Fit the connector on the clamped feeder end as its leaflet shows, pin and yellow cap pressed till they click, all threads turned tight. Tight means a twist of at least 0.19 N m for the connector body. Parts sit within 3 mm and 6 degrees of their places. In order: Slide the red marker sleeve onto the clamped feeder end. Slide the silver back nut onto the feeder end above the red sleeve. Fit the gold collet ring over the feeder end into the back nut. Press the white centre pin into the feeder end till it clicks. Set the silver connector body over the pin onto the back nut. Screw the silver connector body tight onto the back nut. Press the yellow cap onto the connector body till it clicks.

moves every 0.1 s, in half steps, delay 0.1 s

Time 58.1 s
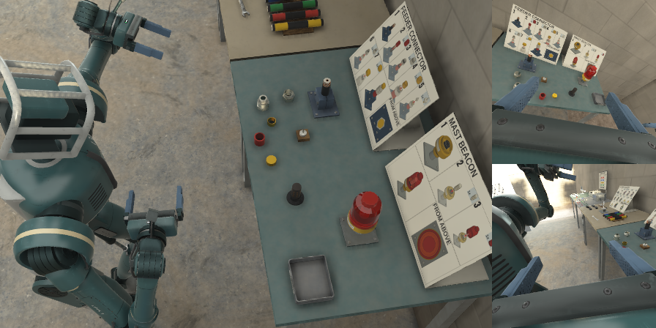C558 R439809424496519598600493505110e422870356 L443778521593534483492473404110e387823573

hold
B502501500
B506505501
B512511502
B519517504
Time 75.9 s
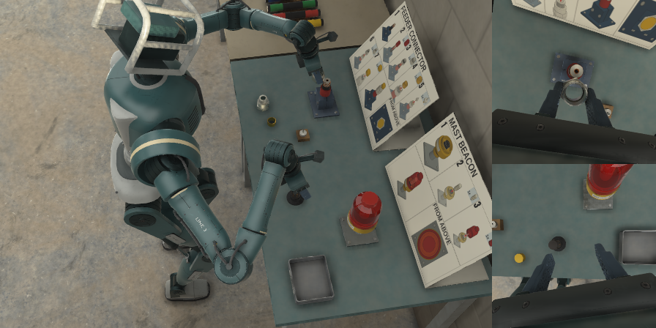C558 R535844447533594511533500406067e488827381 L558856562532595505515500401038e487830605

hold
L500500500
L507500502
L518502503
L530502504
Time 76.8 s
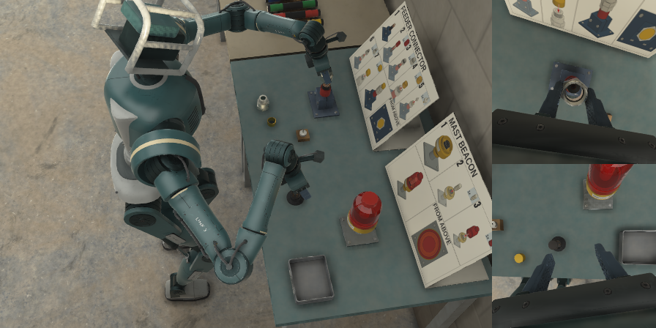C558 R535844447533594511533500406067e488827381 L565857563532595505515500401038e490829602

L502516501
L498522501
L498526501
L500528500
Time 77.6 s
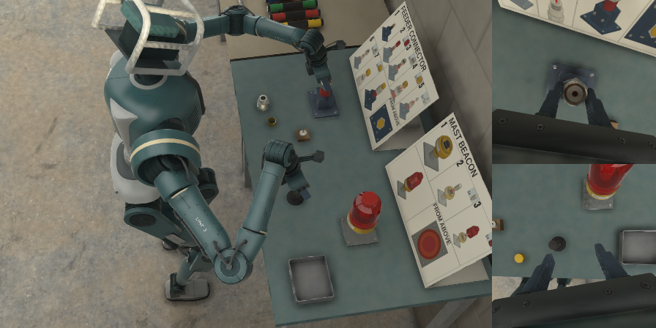C558 R535844447533594511533500406067e488827381 L566867564532595505515500401038e488833602

L499502498
hold
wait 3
L500500500500500500511
hold
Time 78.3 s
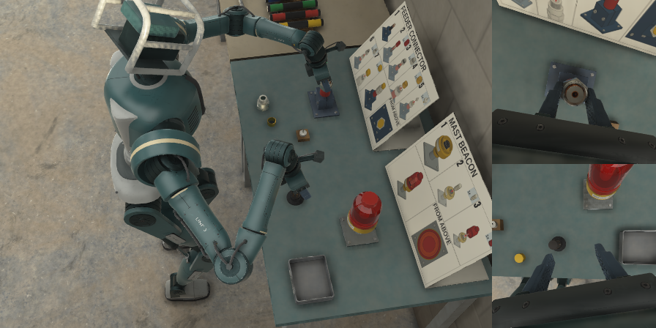C558 R535844447533594511533500406067e488827381 L566867563532594505515500401043e488833602

hold
hold
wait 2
L496488501
L492472500
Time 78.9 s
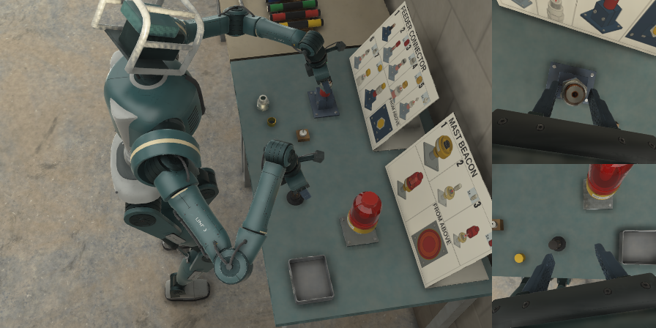C558 R535844447533594511533500406067e488827381 L565867563532595505515500401049e488833602

L482450497
L471440492500504500507
L453454480500510500500
L437478470501514502500
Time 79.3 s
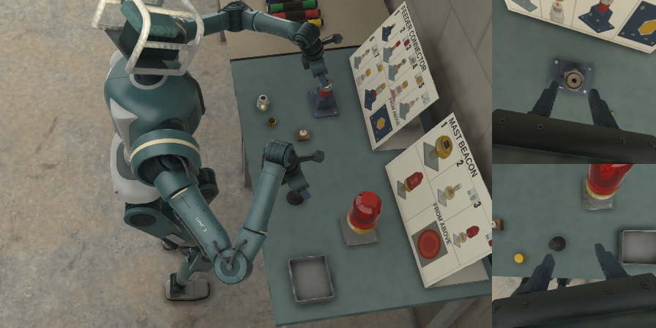C558 R535844447533594511533500406067e488827381 L559856561533594504512500401056e488830604

L424506460501520502500
L418522453499524502500
L413530452499526502500
L413530452501524502500
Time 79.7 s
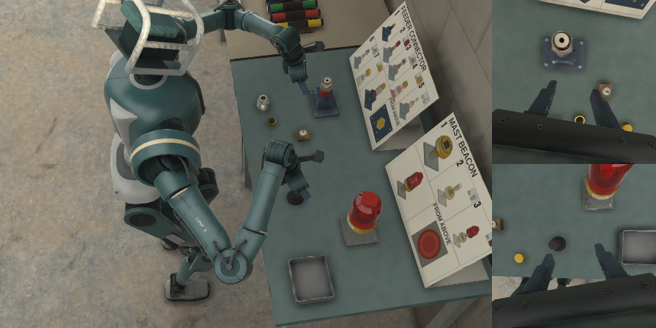C558 R535844447533594511533500406067e488827381 L542859552532595498495500400056e482833608

L415530452501524502500
L418532455499524502500
L428542459498522501500
L440554465498518501500
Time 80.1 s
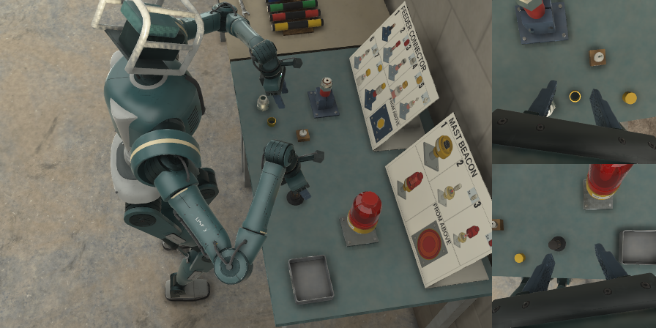C558 R535844447533594511533500406067e488827381 L523869542531595493476500403056e478838610

L460564476501512502500
L475566486501506502500
L488552493500504500500
L495536497
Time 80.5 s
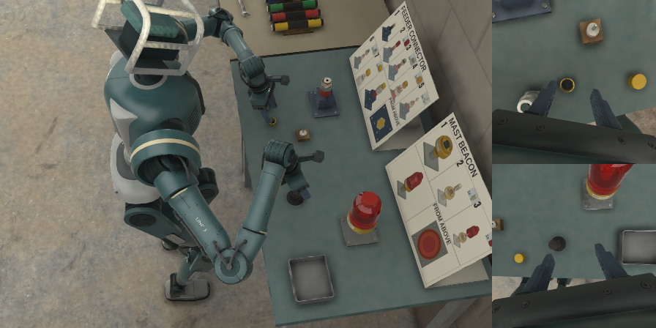C558 R535844447533594511533500406067e488827381 L518880539530595492472500404056e473844610

L500518500
hold
L502500499
hold
L500500500498500501491
